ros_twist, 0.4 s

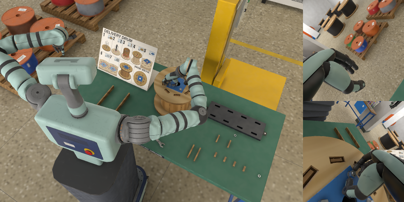R 481 -251 193, 1 0 -100, -9 100 -1, 12, tips 14 22 91, 14 56 92, 5 36 62. L 398 375 348, 0 0 -100, -41 -91 0, 27, tips 13 -20 104, 18 -59 105, 3 -59 105. Base. Camera -380 -450 1289, 54 20 -82, 33 -95 -1

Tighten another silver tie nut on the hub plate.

right_twist: {linear: {x: -0.004, y: 0.005, z: 0.001}, angular: {x: -0.02, y: 0.01, z: 2.19}}
right_gripper: {position: 0.011}
right_thumb: {thumb_x: 0.000, thumb_y: 0.000, thumb_z: 0.000}
right_index: {index_x: 0.000, index_y: 0.000, index_z: 0.000}
right_middle: {middle_x: 0.000, middle_y: 0.000, middle_z: 0.000}
left_twist: {linear: {x: 0.000, y: 0.001, z: 0.000}, angular: {x: 0.00, y: 0.00, z: 0.00}}
left_gripper: {position: 0.027}
left_thumb: {thumb_x: 0.000, thumb_y: 0.000, thumb_z: 0.000}
left_index: {index_x: 0.000, index_y: 0.000, index_z: 0.000}
left_middle: {middle_x: 0.000, middle_y: 0.000, middle_z: 0.000}
cmd_vel: {linear: {x: 0.000, y: 0.000}, angular: {z: 0.000}}
